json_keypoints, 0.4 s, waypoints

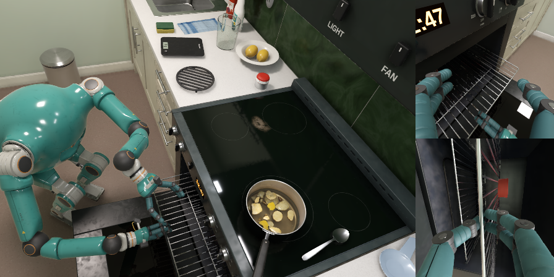R 721 -124 542, 67 71 -22, 14 17 97, 0, tips 0 -10 145, 12 8 146, -12 7 146. L 744 -140 799, 82 -10 -57, -14 -99 -2, 104, tips 0 61 146, 12 -60 147, -12 -60 147. Camera 975 -590 1764, -18 63 -75, 92 38 10
{"right": {"points": [641.0, -209.1, 568.8, 719.7, -125.6, 532.3, 722.6, -122.1, 551.9], "thumb": [0.0, -9.6, 144.9], "index": [11.5, 7.8, 146.1], "middle": [-11.5, 7.4, 146.0]}, "left": {"points": [645.6, -128.2, 867.4, 735.0, -202.0, 797.9, 752.2, -79.0, 800.6], "thumb": [0.0, 61.4, 145.6], "index": [11.5, -59.9, 146.6], "middle": [-11.5, -59.9, 146.6]}}

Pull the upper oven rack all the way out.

{"right": {"points": [592.7, -257.4, 568.3, 671.1, -173.8, 531.3, 674.1, -170.4, 550.8], "thumb": [0.0, 21.5, 124.3], "index": [11.5, -16.7, 132.6], "middle": [-11.5, -16.7, 132.4]}, "left": {"points": [645.7, -128.3, 867.4, 735.1, -202.0, 797.8, 752.3, -79.0, 800.6], "thumb": [0.0, 60.8, 145.6], "index": [11.5, -60.3, 146.6], "middle": [-11.5, -60.3, 146.6]}}
